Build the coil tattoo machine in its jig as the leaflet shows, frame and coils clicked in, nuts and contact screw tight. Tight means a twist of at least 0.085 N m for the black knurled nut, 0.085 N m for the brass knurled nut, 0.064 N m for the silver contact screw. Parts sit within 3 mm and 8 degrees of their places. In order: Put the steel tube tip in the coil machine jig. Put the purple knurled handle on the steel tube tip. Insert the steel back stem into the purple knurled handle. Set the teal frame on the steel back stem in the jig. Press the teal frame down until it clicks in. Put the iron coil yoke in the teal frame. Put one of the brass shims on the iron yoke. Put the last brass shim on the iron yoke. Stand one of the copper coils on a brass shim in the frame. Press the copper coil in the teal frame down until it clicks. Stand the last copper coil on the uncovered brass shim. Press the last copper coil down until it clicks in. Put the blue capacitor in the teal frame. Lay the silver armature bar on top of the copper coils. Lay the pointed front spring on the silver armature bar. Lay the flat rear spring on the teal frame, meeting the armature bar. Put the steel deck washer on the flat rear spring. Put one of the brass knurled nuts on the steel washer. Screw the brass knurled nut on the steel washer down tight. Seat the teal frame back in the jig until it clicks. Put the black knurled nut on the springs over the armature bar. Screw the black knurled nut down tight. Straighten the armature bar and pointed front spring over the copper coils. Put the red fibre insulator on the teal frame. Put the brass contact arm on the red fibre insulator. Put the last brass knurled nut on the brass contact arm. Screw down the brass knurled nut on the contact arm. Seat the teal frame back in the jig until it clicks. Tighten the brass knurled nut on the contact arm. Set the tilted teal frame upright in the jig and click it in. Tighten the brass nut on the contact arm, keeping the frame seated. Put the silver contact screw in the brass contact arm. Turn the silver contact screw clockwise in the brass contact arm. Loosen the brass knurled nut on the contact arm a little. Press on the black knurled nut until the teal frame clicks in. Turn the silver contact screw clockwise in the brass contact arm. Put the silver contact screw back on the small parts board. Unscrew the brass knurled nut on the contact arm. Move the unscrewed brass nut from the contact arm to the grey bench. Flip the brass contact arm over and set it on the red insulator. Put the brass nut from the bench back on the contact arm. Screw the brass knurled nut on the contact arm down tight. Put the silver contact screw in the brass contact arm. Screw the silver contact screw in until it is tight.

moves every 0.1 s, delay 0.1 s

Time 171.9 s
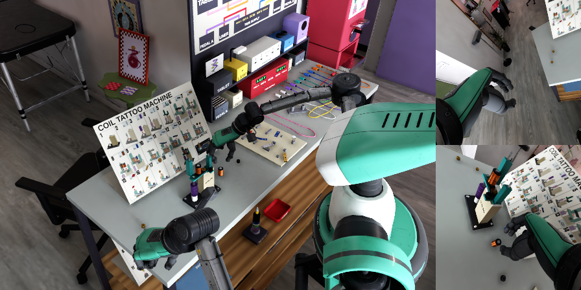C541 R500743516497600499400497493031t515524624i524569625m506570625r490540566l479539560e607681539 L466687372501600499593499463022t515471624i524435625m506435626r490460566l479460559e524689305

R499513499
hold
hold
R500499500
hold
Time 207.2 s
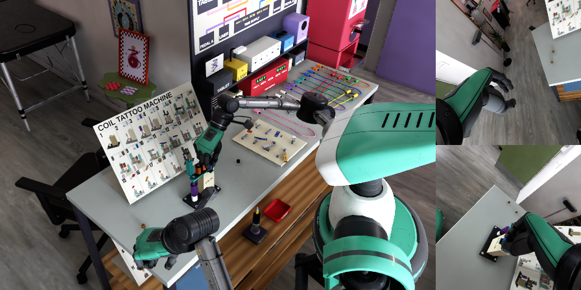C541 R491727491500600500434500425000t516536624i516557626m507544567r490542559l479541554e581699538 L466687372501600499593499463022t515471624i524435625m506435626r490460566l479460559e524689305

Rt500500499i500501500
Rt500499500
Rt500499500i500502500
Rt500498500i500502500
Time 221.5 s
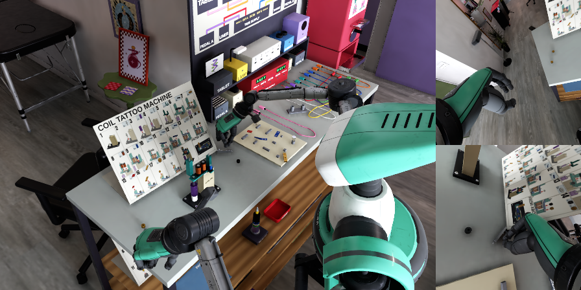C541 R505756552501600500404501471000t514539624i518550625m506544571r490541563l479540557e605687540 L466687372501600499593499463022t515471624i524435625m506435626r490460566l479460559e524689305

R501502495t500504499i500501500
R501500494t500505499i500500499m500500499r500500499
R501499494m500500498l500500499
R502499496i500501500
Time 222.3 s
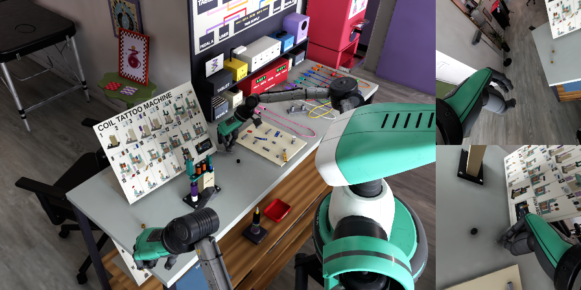C541 R507757550501600501404501471000t514539623i518549625m506544569r490541561l479540556e607685540 L466687372501600499593499463022t515471624i524435625m506435626r490460566l479460559e524689305

Rm500500499l500501499
Rr500500499
Rt500504499
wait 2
R497495498499499501500
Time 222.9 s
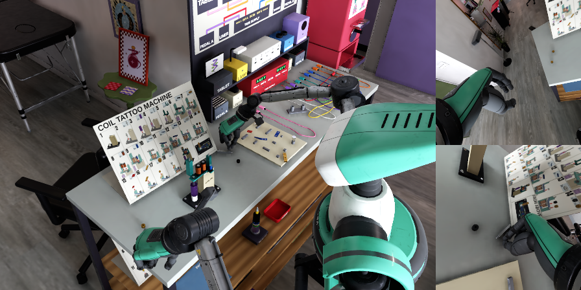C541 R509757551501600500404501471000t514538624i518549625m506544568r490541561l478540555e608684540 L466687372501600499593499463022t515471624i524435625m506435626r490460566l479460559e524689305

R494491495
R491492492
R490497490
R492502493
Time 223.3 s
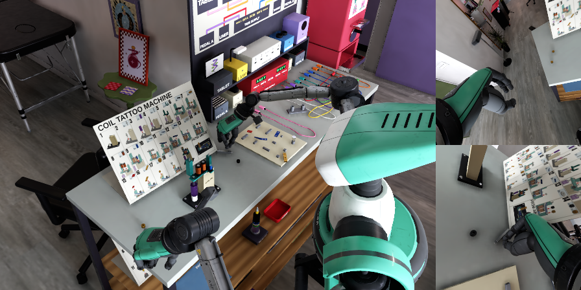C541 R506755549500600500405500470000t514538624i518549625m506544568r490541561l478540555e607685540 L466687372501600499593499463022t515471624i524435625m506435626r490460566l479460559e524689305

R496505496
Ri500502500
Ri500502500
Ri500502500
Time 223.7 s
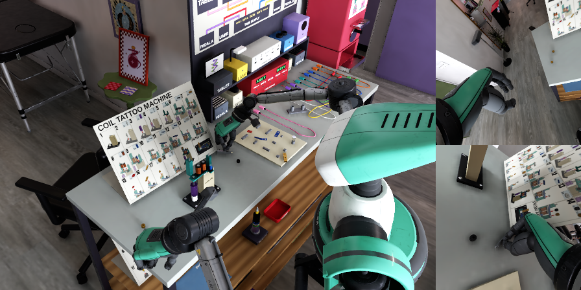C541 R504756547501600500405500470000t514538624i518549625m506544568r490541561l478540555e606686540 L466687372501600499593499463022t515471624i524435625m506435626r490460566l479460559e524689305

Ri500502500
Ri500502500
Ri500502500
R500500500i500502500
R500500499i500502500
R500501497i500502500
R500501496i500502500
R500500495i500502500
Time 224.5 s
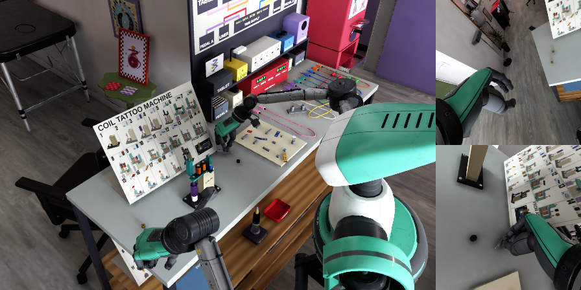C541 R504756547500600500405500470000t514539624i518549625m506544568r490541561l478540555e606686540 L466687372501600499593499463022t515471624i524435625m506435626r490460566l479460559e524689305

R500500495i500502500
R499501495t501506498i500499499
R499500496t501508498i500497499m500500498r500501499l501500499
R500500496t501506499i499499499
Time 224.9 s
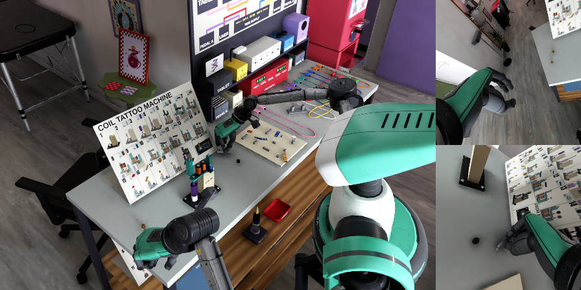C541 R504756545501600500405500470000t514539623i519549625m506544568r490541561l478540555e606686540 L466687372501600499593499463022t515471624i524435625m506435626r490460566l479460559e524689305

R500500497t501507499m500500499
R500500498t502508499i500498499
Rm500500501
Rt502506499i500499500m500500502r500500501l500500501
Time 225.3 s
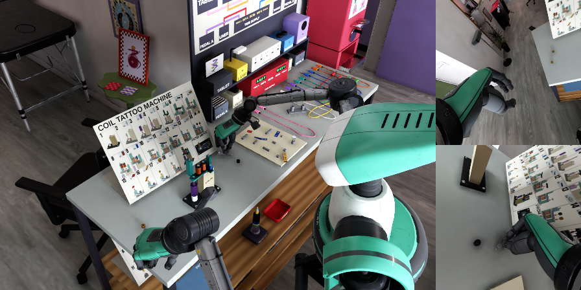C541 R504756544500600500405500470000t514539625i518549625m506544567r490542560l479540554e606686540 L466687372501600499593499463022t515471624i524435625m506435626r490460566l479460559e524689305

Rt501504499i499501500m500500503r500499503l500499503
Ri499501500m500500504r500499504l500499504
Rt502510497i501493497m500500502r500499502l500499502
Rt501505499i500499500m500500501
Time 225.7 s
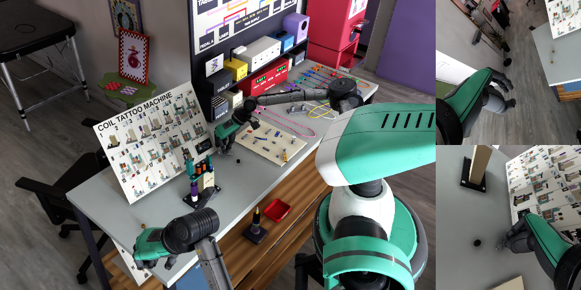C541 R504756544500600500405500470000t513540625i517551625m506544570r490541563l479540557e606686540 L466687372501600499593499463022t515471624i524435625m506435626r490460566l479460559e524689305

Rt501503499i500502500m500500501r500500501l500500501
Rt502502499m500500502r500500502
Rt502505498i501497499r500500501
Rt501504499i500499500
Rt501504499
